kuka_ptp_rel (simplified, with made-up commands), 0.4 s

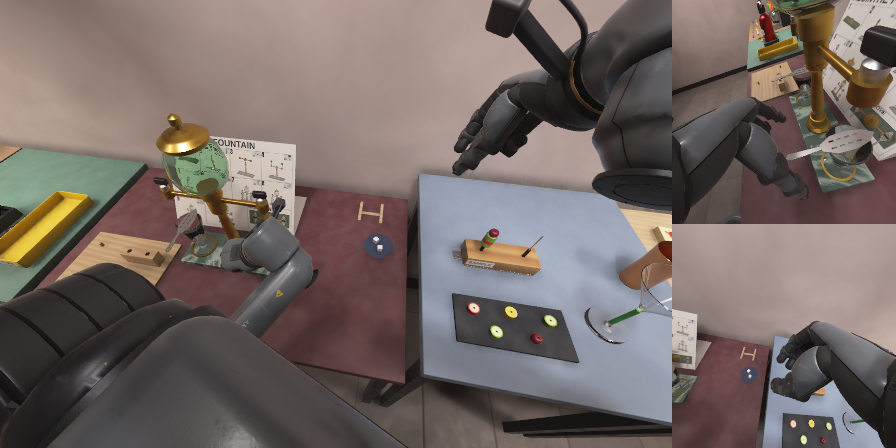R joints 85 55 -51 135 73 -87 99, 445 49 523, -4 31 -95, 100 9 -1, 24, tips 17 26 124, 25 67 125, 6 67 125, -13 41 67. L joints -29 13 -11 135 -31 -109 124, 301 392 181, 33 11 -94, 49 -87 7, 69, tips 17 12 122, 29 -104 124, 6 -44 75, -13 -40 67. Torso joints 706. Camera 115 40 735, 53 33 -78, 53 -85 0

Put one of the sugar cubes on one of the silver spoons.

R: PTP_REL {A1 -0.06, A2 0.05, A3 0.01, A4 -0.02, A5 0.00, A6 0.06, A7 -0.07}
R: GRIP(24.2)
L: PTP_REL {A1 1.31, A2 0.24, A3 -1.51, A4 -0.25, A5 -0.71, A6 0.19, A7 -0.39}
L: GRIP(64.7)
L: SET_thumb({thumb_x -0.7, thumb_y -7.9, thumb_z 1.2})
L: SET_index({index_x 0.0, index_y 3.2, index_z 0.8})
